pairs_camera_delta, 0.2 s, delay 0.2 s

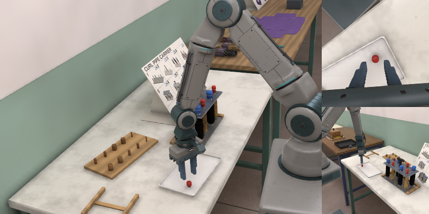R 94 226 1384, 10 88 46, -82 34 -47, 34. Base. Camera 906, -10 -88 -46

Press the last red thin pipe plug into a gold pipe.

position x=+2 y=+26 z=+14 | base forward=+0 left=+0 turn_left=+0.0
